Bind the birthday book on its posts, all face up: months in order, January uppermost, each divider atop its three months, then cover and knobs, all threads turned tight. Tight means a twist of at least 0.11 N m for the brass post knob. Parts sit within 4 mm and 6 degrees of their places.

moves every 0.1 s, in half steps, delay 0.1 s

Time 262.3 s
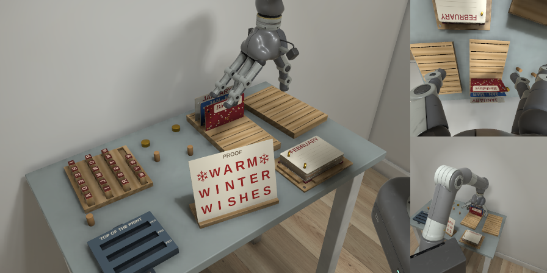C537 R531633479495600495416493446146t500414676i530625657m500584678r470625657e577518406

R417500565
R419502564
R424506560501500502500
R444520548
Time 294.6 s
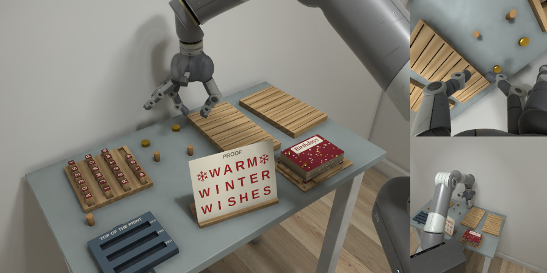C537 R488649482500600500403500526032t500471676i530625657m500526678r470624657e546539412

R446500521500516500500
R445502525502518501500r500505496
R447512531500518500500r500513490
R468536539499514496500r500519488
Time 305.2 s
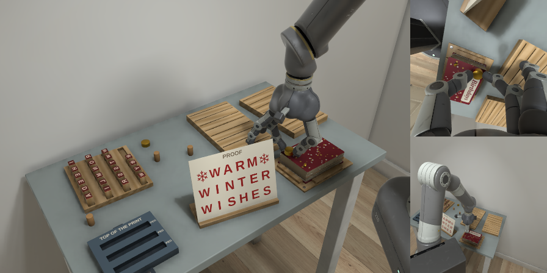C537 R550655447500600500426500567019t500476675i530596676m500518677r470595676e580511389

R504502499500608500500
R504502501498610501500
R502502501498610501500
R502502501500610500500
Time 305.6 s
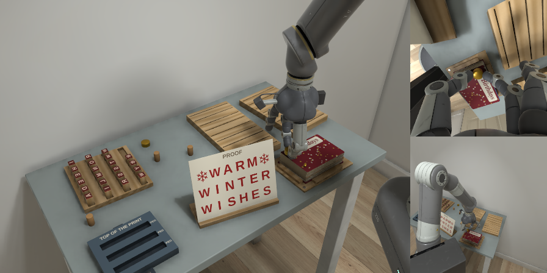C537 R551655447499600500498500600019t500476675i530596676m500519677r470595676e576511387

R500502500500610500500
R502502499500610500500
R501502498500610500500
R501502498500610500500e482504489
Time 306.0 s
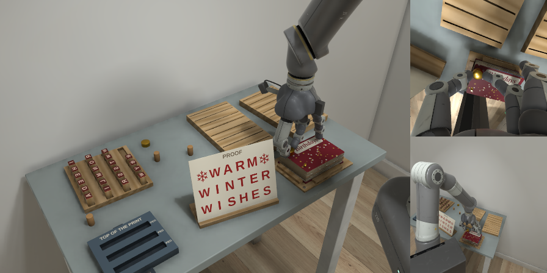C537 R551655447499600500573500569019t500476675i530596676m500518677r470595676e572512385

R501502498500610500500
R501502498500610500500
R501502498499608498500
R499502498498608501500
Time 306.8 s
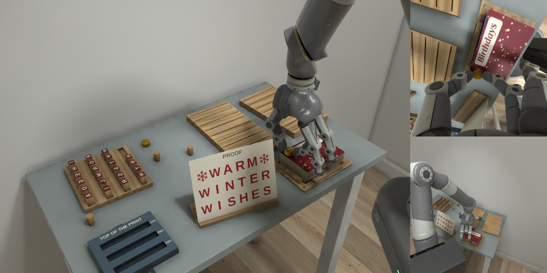C537 R551655446499600500575501434020t500475675i530596676m500518677r470595676e561515378

hold
Ri500499500m500494499
Rt500502500m500497500
Rt500499500i500501500m500500499
R500500500500494500500t500498500i500501500m500502500
R500500500500456500500t500498500m500502500
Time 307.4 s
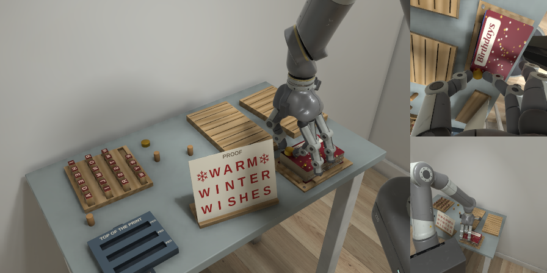C537 R551655446500600500574500433021t500475675i530595676m500519677r470595676e560515377

R501500502500412500500
R501500502500394500500m500501500
R499500502500392500500
R498500501500392500500i500509495m500503500r500510495
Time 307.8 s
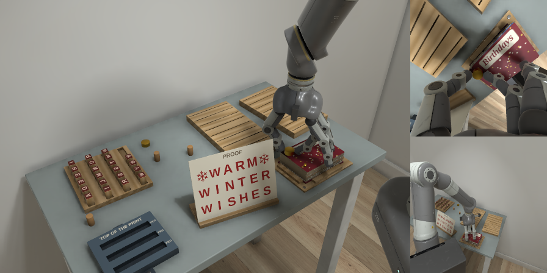C537 R551655446500600500598500482024t500473675i530596676m500521677r470595676e565513381

R500500500500392500500t500501500i500512494m500503500r500512494
R500500500500392500500i500513492r500513493
R500500500500392500500t500500501i500514491m500502500r500514492
R498498501500392500500i500513491r500514491
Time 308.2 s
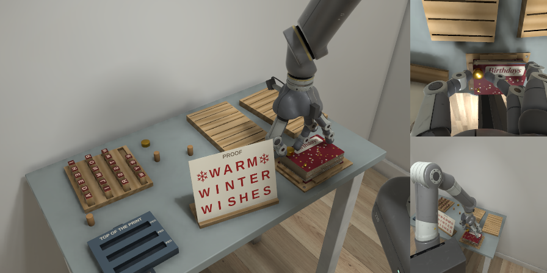C537 R551655446500600500580500561027t500473675i530607670m500524678r470606670e571512384

R498498501500394500500t500499500i500512491r500512491
R500500500500394500500t500499500i500508493r500507494
R500500500500392500500m500501501r500505496
R500500500500392500500i500504497r500504496
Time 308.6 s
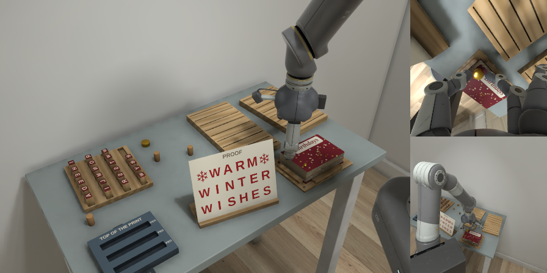C537 R551655447500600500510500600029t500473676i530621660m500525678r470621661e575511386

R500500500500394500500i500505496r500503497
R499500498500396500500i500503497
R499500498500396500500
R500500500500398500500i500501499
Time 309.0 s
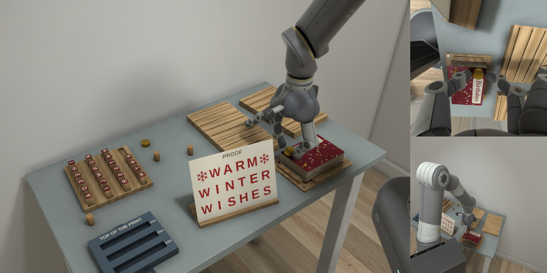C537 R551655446500600500434499575030t500472676i530625657m500526678r470624657e579511388

R500500500500398500500
R500500500500398500500
R499500498500400500500t500502500i500502498m500497500
R500500500500428500500t500510500m500489500
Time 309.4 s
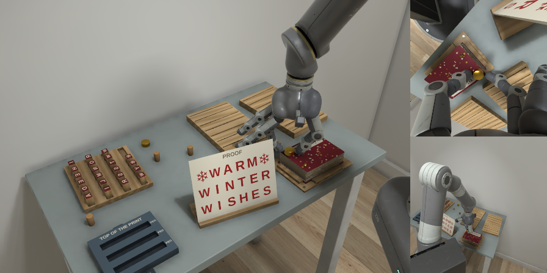C537 R551655446499600500400499506030t500472676i530623658m500526678r470624657e582511390

R500500500500466500500t500502500i500501499m500496499
Rt500506498i500499500m500491496r500496504
R500500500500504500500t500509496i500496503m500486494r500493506
R500500500500534500500t500512496i500493506m500484494r500493506
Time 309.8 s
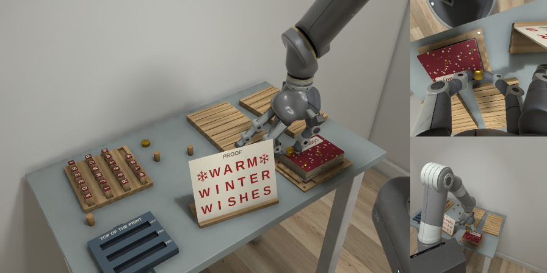C537 R551655446499600500404499472021t500476676i530621660m500520678r470624658e583511391

R500500500500570500500i500494505r500492506
R500500500500592500500i500495503m500484494r500492506
R500498500500598500500i500495503r500492506
R501500502498598501500r500492505
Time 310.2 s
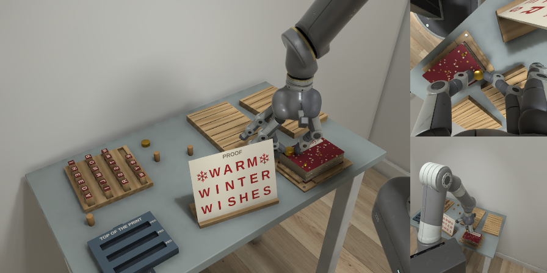C537 R551655446500600500401499517019t500477675i530611668m500519677r470614665e581511390

R501500502498600501500i500501499r500492505
R501500502500600500500r500493504
R500500500500598500500r500493504
R502500499500600500500
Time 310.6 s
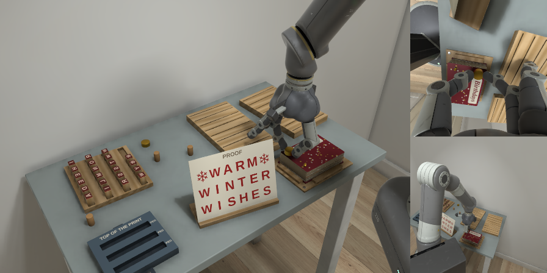C537 R550655446500600500440500580019t500477675i530603674m500519677r470605672e578511388

R502500501500600500500r500495502e492502494
R502498499500598500500
R502498499500598500500t500511496r500497501
R502500499500600500500r500496501
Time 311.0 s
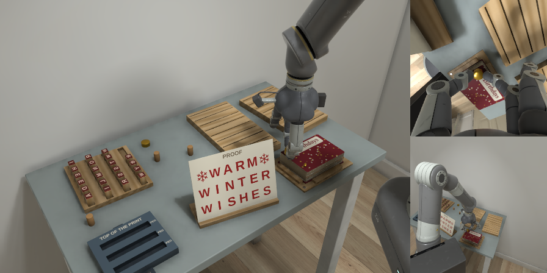C537 R551655447500600500512500599019t500477676i530602674m500519677r470598675e576511387

R502500499500600500500
R502500499500598500500
R502500499500598500500
R502500499500600500500
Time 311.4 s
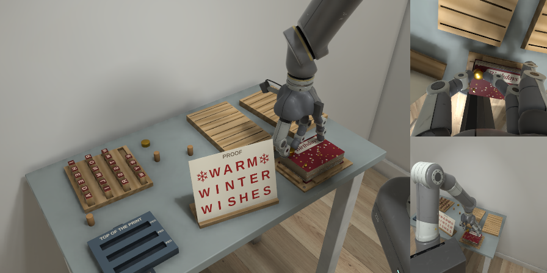C537 R551655446500600500577500564019t500477676i530602674m500519677r470594676e572512384

R502500499500600500500
R502500499500598500500
R499500498500598500500
R499500498500568500500
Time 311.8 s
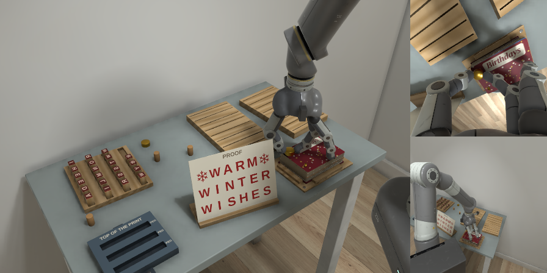C537 R551655446500600500600500493019t500477676i530602674m500519677r470594676e566513381

R500500500500528500500
hold
hold
Rt500507498i500504498m500490497
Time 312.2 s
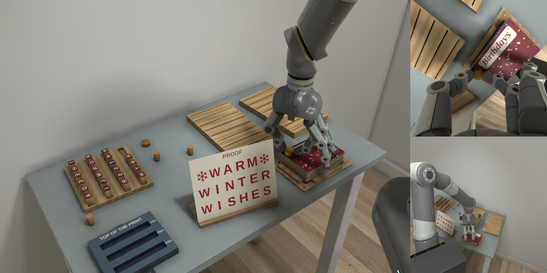C537 R551655446500600500593500463019t500477675i530602674m500519677r470594676e564514380

Rt500502499i500501499m500498499
Rt500499500i500499500m500501500
Rt500498500i500499501m500502500
Rt500497500m500503500
Rt500497500
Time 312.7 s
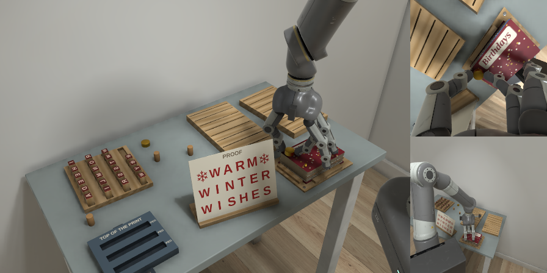C537 R551655446500600500593500463023t500475676i530603673m500522678r470594676e564514380

Ri500503498m500502500r500506498
Ri500512492m500502500r500514493
Rr500517491
R500500500500502500500i500510493r500516490
R500500500500490500500i500507494r500515490
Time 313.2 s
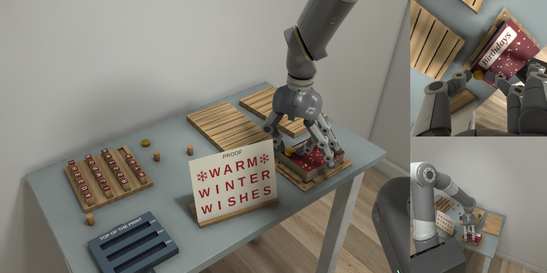C537 R551655446500600500593500463028t500473676i530612668m500525678r470606670e564514380

R500500500500450500500i500506495m500501500r500512491
R500498500500414500500i500505496r500508493
R500498500500402500500i500506495
R500500500500402500500r500505496
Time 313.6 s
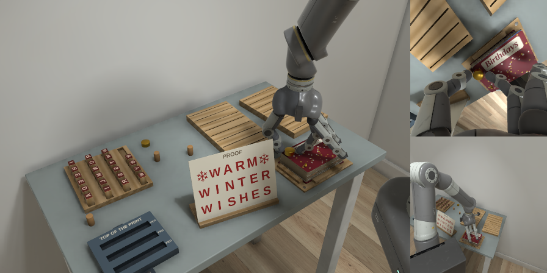C537 R551655446500600500600500497029t500473676i530617664m500525678r470621660e567513381

R500500500500402500500i500505496r500505496
R501500502500400500500i500505496
R499500502500402500500i500505496
R498500501500402500500
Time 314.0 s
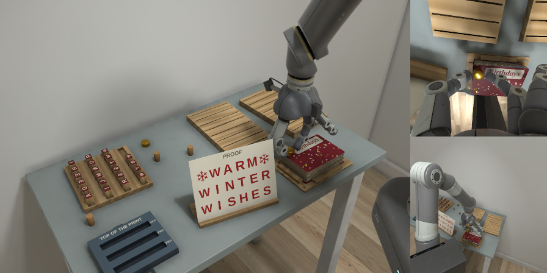C537 R551655446500600500574500567030t500473676i530622659m500526678r470624658e572512384

R499500498500402500500
R500500500500402500500
R500500500500402500500
R500498500500402500500
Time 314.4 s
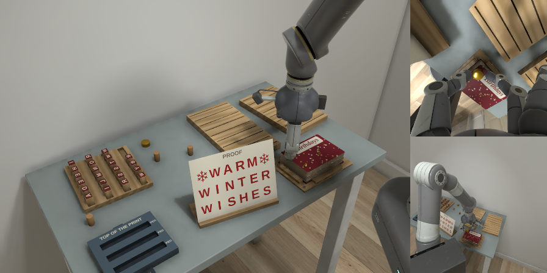C537 R551655447500600500508500600030t500473676i530624657m500526678r470624657e575511387

R499498498500402500500
R499500498500402500500
R500500500500402500500
R500500500500402500500
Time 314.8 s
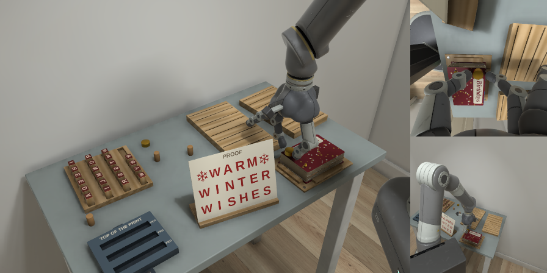C537 R551655446500600500437500578030t500473676i530625657m500526678r470625657e579511388

R500500500500402500500
R500500500500402500500
R500500500500402500500
R499500498500414500500t500506500m500495500
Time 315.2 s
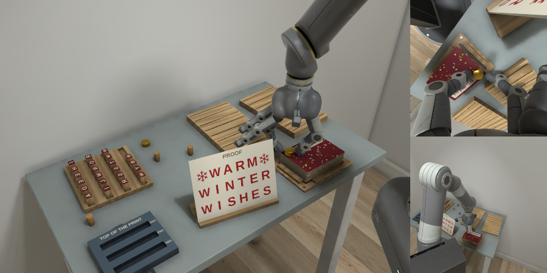C537 R550655446500600500401500514030t500473676i530625657m500526678r470625657e582511390

R499500498500450500500t500512500m500489500
R500500500500484500500m500489500
Rt500500499i500499501m500499499
R498500501500516500500t500503497i500495504m500493496r500497503
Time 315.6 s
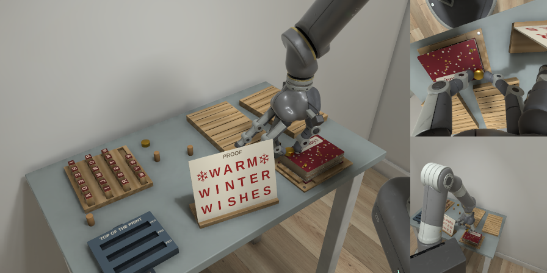C537 R551655446500600500404500472020t500478677i530625657m500521679r470625657e583511391

R498502501500552500500t500508495i500493506m500486493r500493506
R501500502500582500500t500510496i500493506r500492506
R501500502500596500500t500512496i500492506m500485495r500492506
R500500500500600500500i500492506r500492506
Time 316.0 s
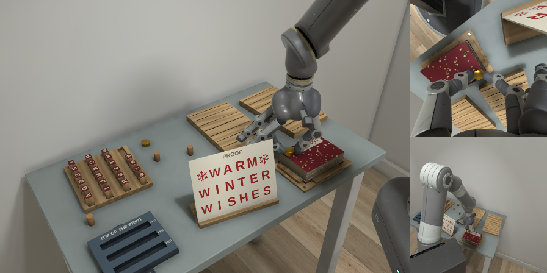C537 R551655446500600500400500507019t500477675i530619662m500519677r470618662e582511390

R500498500500600500500i500492506r500492505
R500500500500598500500i500492505r500492505
R500500500500598500500i500493505r500492505
R500500500500598500500r500492505
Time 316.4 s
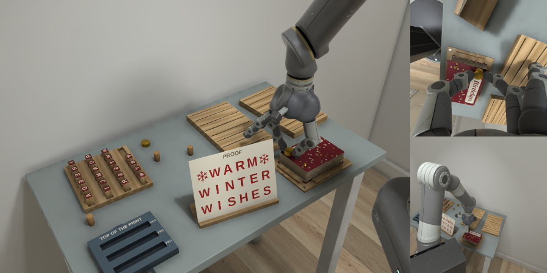C537 R551655446500600500433500574019t500478675i530609669m500520677r470608669e579511388

R501500502500600500500i500497502r500492505
R501500502500600500500i500502499r500494503e491500497
R502500499500598500500
R502500501500598500500i500502499m500485494r500498501
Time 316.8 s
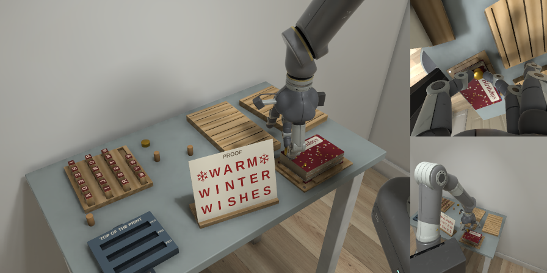C537 R551655446500600500502500600019t500478675i530605672m500520677r470600675e576511387

R500500500500600500500r500497501
R502500499500600500500i500500499
R502500499498600501500
R502500499500598500500
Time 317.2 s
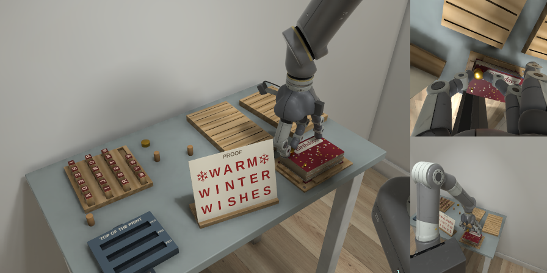C537 R551655446500600500571500571019t500477675i530606671m500519677r470596676e572512385

R502500499500598500500
R502500499500598500500
R502500499500600500500
R500500500500586500500
